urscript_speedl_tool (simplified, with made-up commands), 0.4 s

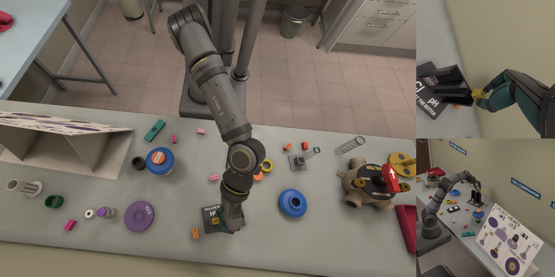R 43 530 7, -41 91 -10, 18 -2 -98, 4, tips 12 27 104, 13 50 105, 6 38 53. Base. Camera 680, 3 91 42, 100 -3 0

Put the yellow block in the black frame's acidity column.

speedl(in_tool([0.017, -0.005, 0.032, -0.03, 0.00, -0.01]), a=5)
rq_move(255)
set_thumb([0.000, 0.000, 0.000])
set_index([0.000, 0.000, 0.000])
set_middle([0.000, 0.000, 0.000])
set_base([0.000, 0.000, 0.000])
